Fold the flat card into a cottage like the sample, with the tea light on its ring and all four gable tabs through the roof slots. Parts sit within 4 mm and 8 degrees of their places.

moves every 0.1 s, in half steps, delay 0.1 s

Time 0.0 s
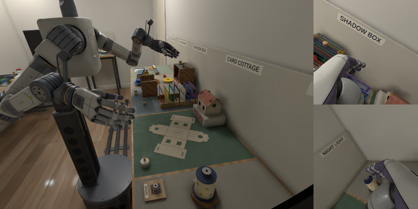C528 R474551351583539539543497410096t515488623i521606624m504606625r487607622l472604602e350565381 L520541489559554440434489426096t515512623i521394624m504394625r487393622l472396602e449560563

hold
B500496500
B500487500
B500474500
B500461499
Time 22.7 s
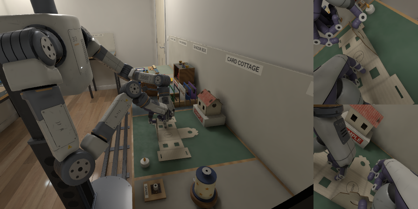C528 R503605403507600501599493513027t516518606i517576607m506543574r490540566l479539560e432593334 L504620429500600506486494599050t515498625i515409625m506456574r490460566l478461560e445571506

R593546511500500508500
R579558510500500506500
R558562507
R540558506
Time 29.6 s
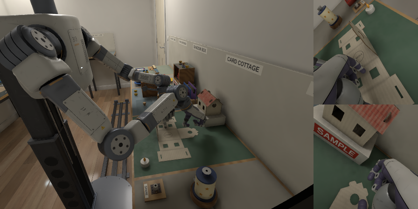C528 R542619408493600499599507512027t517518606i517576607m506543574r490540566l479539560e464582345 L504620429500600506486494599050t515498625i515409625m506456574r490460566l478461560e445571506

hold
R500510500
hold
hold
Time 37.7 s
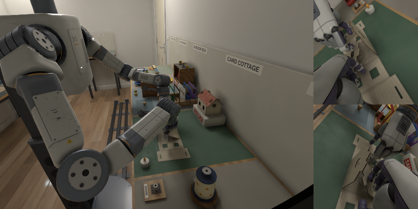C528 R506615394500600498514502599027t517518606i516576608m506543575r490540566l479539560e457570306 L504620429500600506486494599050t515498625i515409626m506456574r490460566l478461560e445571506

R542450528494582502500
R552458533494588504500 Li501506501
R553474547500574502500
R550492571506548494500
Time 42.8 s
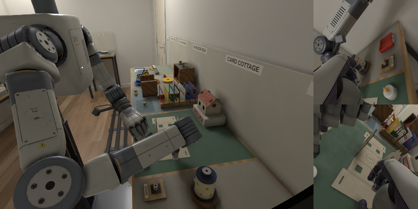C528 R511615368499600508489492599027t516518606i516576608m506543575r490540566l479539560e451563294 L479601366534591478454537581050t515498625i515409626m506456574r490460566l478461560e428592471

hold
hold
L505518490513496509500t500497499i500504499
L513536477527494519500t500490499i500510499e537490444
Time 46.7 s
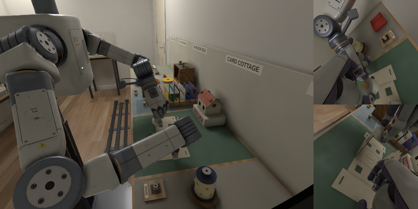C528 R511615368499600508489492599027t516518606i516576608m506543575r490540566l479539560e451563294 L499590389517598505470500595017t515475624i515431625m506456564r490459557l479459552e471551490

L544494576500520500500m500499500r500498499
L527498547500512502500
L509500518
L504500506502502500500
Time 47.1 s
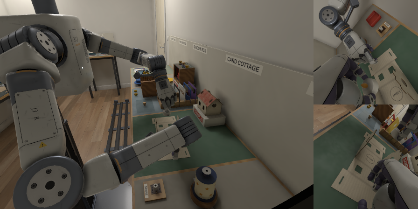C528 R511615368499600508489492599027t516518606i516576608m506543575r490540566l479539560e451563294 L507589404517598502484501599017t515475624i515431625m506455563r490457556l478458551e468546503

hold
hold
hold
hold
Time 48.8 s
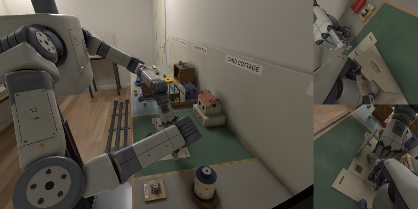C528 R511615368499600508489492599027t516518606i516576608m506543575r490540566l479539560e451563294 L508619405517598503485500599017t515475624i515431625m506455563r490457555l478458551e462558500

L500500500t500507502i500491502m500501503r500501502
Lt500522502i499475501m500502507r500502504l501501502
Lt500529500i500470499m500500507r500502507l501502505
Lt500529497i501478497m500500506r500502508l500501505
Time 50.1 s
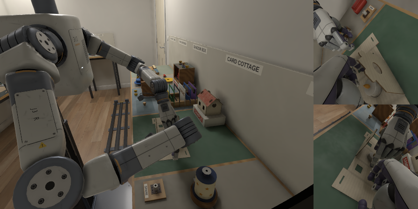C528 R511616368499600508489492599027t516518606i516576608m506543575r490540566l479539560e451563294 L508617405517598503485500599055t515500624i515404625m506456574r490460566l478461560e463557501

R500512502 L494456528505506514500t501482501i501518501m500500498r500500498l501499498
R500512502 L493470548506502508500t500495500i500506500m499500500r500500499l500500499
R500512502 L493486562508500504500t500503499i500496499m500500501r499500500
R498512502 L492494567510500501500r500500501l500500501
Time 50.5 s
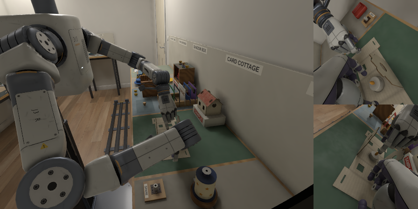C528 R511618368499600508489492599027t516518606i516576608m506543575r490540566l479539560e451564295 L506608410510599505488496599037t515489625i516418626m506456573r490460565l479461559e464551505

R498512502 L493504558510498501500t500505500
R500512502 L495510546510498501500
R500512502 L498516528510500501500
R500512502 L499520514508500502500
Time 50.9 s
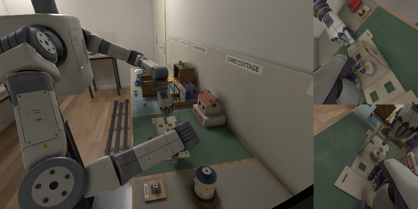C528 R510620369499600508489492599027t516518606i516576608m506543575r490540566l479539560e451565296 L505608422509599511487490599050t515498624i515409625m506456574r490460566l479461560e461549512

R500512500 L500524502
R500512500 L500526498e502506494
R500514502 L500528496e502506494
R498514502 L500526498
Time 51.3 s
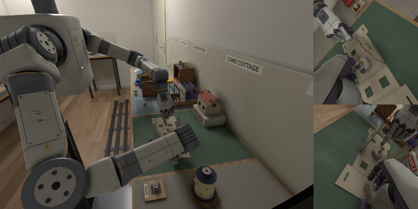C528 R510623369499600508489492599027t516518606i516576608m506543575r490540566l479539560e451566296 L505613424508599515487486598050t515498625i515409625m506456574r490460566l479461560e461550511

R500510502 L500526498
L500524500
L500522502
L500518502
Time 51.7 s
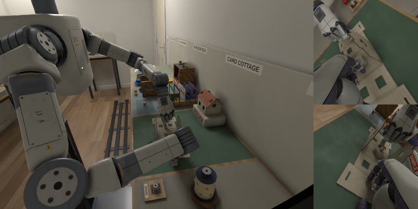C528 R510625369499600508489492599027t516518606i516576608m506543575r490540566l479539560e450567297 L505618424508599515488486598050t515498625i515409625m506456574r490460566l479461560e460552510

L500516504
L498518506
hold
R502502500 L500518506i500498501
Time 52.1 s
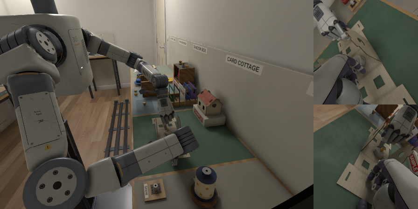C528 R510625369499600508489492599027t516518606i516576608m506543575r490540566l479539560e450567297 L505619424509599513488488598050t515498625i515410625m506456574r490460566l479461560e460552510

hold
hold
hold
hold
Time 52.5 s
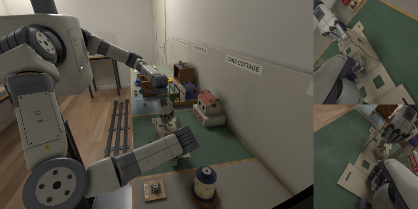C528 R510625369499600508489492599027t516518606i516576608m506543575r490540566l479539560e450567297 L504619424509599512488489599050t515498625i515410626m506456574r490460566l479461560e459553511

Li501497500
R504502498
hold
hold
R504500500 Li501496500
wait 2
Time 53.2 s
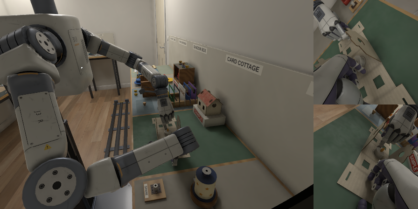C528 R510625369499600508489492599027t516518606i516576608m506543575r490540566l479539560e450567297 L505619424509599512488489599050t515498625i515410626m506456574r490460566l479461560e459553511

R504506502 Li501496499
R504510506
R502510508
R501504510
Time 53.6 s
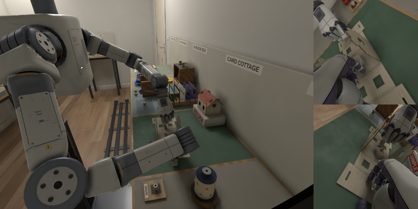C528 R510625369499600508489492599027t517518606i516576608m506543575r490540566l479539560e451567298 L505620424509599512488489599050t515498625i515409625m506456574r490460566l479461560e459553511

R501504512 Li501496500
R501504512
hold
hold
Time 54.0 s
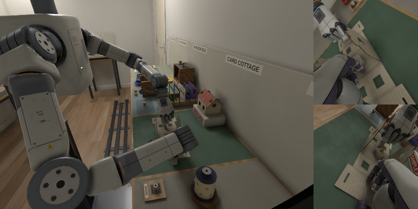C528 R510625371500600508489492599028t517517606i516576608m506543575r490540566l479539560e451568298 L505620424509599512488489599050t515498625i515409625m506456574r490460566l479461560e459553511

hold
R500502508486498501500t499502500 Li500495500
R501498510470498498500
R501492512462500496500
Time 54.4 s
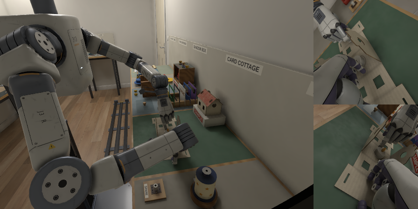C528 R510625371500600502489498599028t516516607i516576607m506543575r490540566l479539560e452567299 L505619424509599512488489599050t515498625i515410625m506456574r490460566l479461560e459553511

R501488510464500496500t499503499
R501482512 Li501494500
R501476514498500500500t499501500i500499500
R501470518512500501500t500506499i501493498m500500498r500501499l500500498
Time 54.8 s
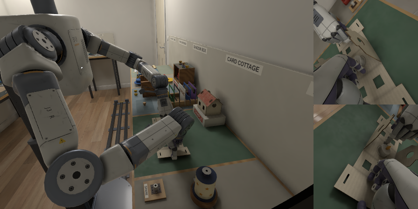C528 R510622371502598483489517598029t516516608i516576608m506543575r490540566l479539560e457566300 L505619424509599512488489599050t515498625i515409626m506456574r490460566l479461560e459553511

R501470522518500503500t500513497i502488496m500500497r500500497l501500497
R499472524522500503500t500516496i502488496m500500497r500500497
R499476522522500503500t500504497i499507502m500500501r500500502l500500502
R502488496518500503500r500500502l500500502 Li501493499
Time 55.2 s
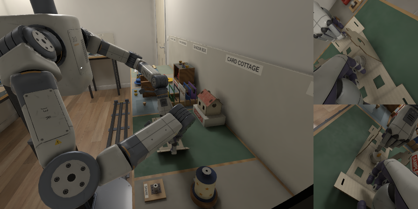C528 R510616374501600494489506599021t516517607i518564604m506543572r490540563l479539557e456565299 L505619424510599512488489599050t515498625i515410626m506456574r490460566l479461560e459553511

R506506470516500503500t500501499r500500502
R507532454514500503500m500500501r500500501
R508552458514500501500t500499500
R505550478512500501500
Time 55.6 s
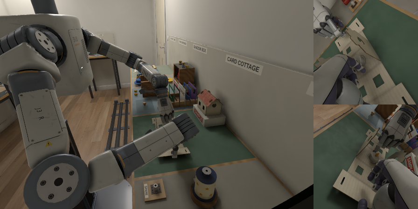C528 R510619370499600505489495599026t516519606i516576607m506543574r490540566l479539559e453564296 L505619424509599512488489599051t515498625i515408625m506456574r490460566l479461560e459553511

R502534500
hold
R502508504
Li500494500
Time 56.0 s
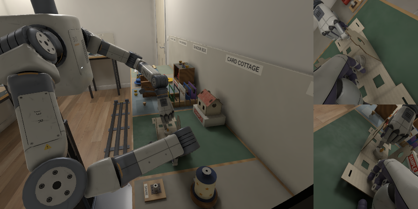C528 R510624369499600509489491599026t516518606i516576607m506543574r490540566l479539559e450567297 L505619424509599512488489599050t515498625i515408625m506456574r490460566l479461560e459553511

hold
hold
R501494522 Li500494499
R498482542
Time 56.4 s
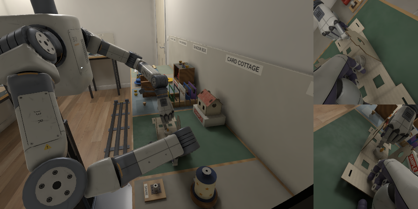C528 R510624369499600509489491599026t516518606i516576607m506543574r490540566l479539559e450567297 L505619424509599512488489599050t515498625i515409626m506456574r490460566l479461560e459553511

R499454548504500502500
R498430540508500502500
R498420544512500501500
R497430552514500501500 Li501494499
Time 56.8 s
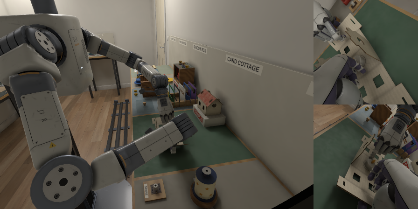C528 R509614378499599512489488599027t517518606i516576607m506543574r490540566l479539559e453567299 L504619424509599512488489599050t515498625i515409626m506456574r490460566l479461560e459553511

R497442560520498503500
R497452564524500503500
R495466564528500504500t500500501 Li501494499
R495478560528500504500 Li500494499
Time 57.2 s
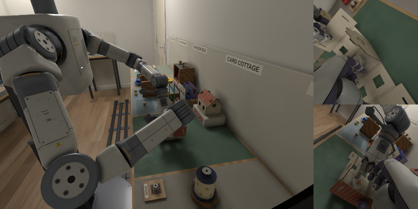C528 R508602391498597526489474596027t517518606i516576607m506543574r490540566l479539559e455568301 L505619424509599512488489599050t515498625i515409625m506456574r490460566l479461560e459553511

R497488550530500504500t499500500
R498492544530500502500
R500496534526500503500
R500498528522500503500t500501500
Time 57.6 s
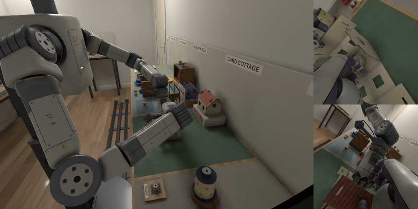C528 R507599401495589544490455589027t516518607i516576607m506543574r490540566l479539559e453574307 L505620424509599512488489599050t515498625i515409625m506456574r490460566l479461560e459553511

R501502522518500503500
R501504516512500501500
R503506512508500502500 Li501495500
R503508510
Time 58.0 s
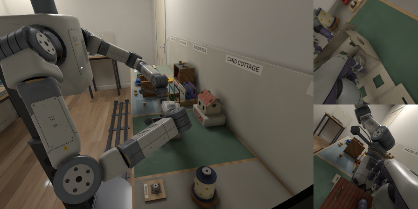C528 R506599406494584554490446583026t516518607i516576607m506543574r490540566l479539559e451578311 L505620424509599512488489599050t515498625i515409625m506456574r490460566l479461560e459553511

R502510506
R502510504
hold
hold
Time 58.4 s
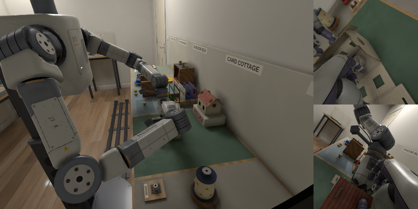C528 R506600407494583555491445583026t516519606i516576607m506543574r490540566l479539559e451578312 L505619424509599512488489599050t515498625i515409625m506456574r490460566l479461560e459553511

R502500502
R502494502t500499500
hold
R504498500
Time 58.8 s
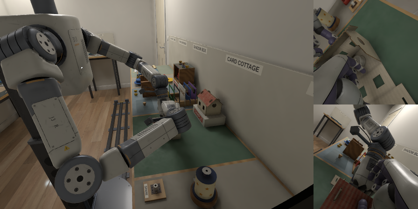C528 R506599407494583555491445583026t516518606i516576607m506543574r490540566l479539559e451578312 L505619424509599512488489599050t515498625i515409625m506456574r490460566l479461560e459553511

hold
R504500498500500500500
hold
R501490490500504500500t499493508i499510512 L500508502t500496497i500506491
R501470474500510500500t500488516i499512518e486482465 L500488500t500491491i500512484
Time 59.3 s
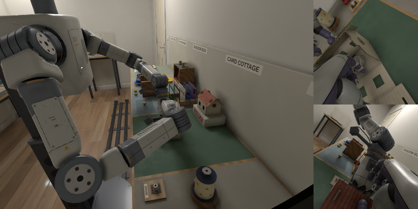C528 R506598407494583555490445583027t516518606i516576607m506543574r490540566l479539559e451578312 L505619424509599512488489599050t515498625i515409625m506456574r490460566l479461560e459553511

R498466460502520500500t496487516 L500476508502500502500t500488483i501514484
R493482452502528500500t502492509i500505505 L500472528492500502500t500491485i500504492
R489504453502532500500t501496503 L497488550484500507500t500497492i501503497
R490516456502534500500t501499501i500502500 L497504562478502509500t500499498i500499500
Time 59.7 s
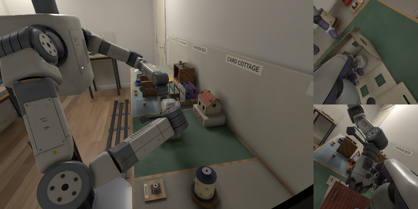C528 R506594400501583556501444583047t514504624i515589625m506543574r490540566l479539559e446575304 L505616426508599512488489599031t516485610i516422609m506456574r490460566l479461560e458551513

R492524456502534500500t499499500 L499518560476502509500t500495500i501506497m500500499r500500499l500500499
R494530454502534500500 L501524550480500507500t500498499i500502499m499500500r499500500l501500500
R492540458502532500500 L500524536486500505500t501492498i501507498m500500499r500500499l500500499
R492558466502526500500 L499524524490500503500t501501499i500499501m500500501r500500501l500500501
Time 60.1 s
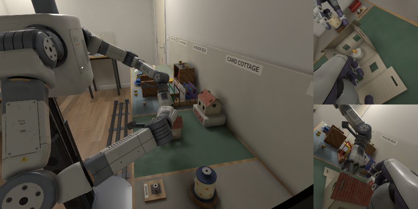C528 R505598391514582555520443580049t515503624i515591625m506543574r490540566l479539559e432573296 L504619437503600497489503599025t516481608i516425607m506456574r490460566l479461559e450552521

R495560478502518500500 L499524516494500502500
R499546490 L500526508
R500524498 L502518502
L500510500
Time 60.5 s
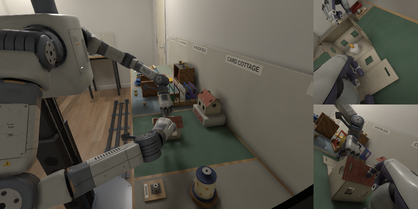C528 R504608386521582554530442576049t515503624i515591625m506543574r490540566l479539559e422575297 L504623440501600492489508599026t517482607i516425608m506456575r490460566l479461560e447554522

hold
hold
hold
hold
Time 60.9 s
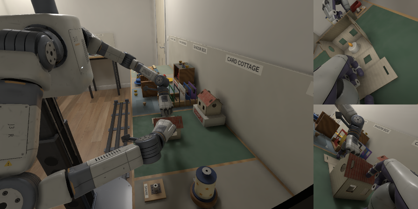C528 R504609386521582554530442576049t515503624i515591625m506543574r490540566l479539559e422576297 L504624440501600492489508599027t517482607i516425608m506456575r490460567l479461560e447555521

hold
hold
R498500500
hold
hold
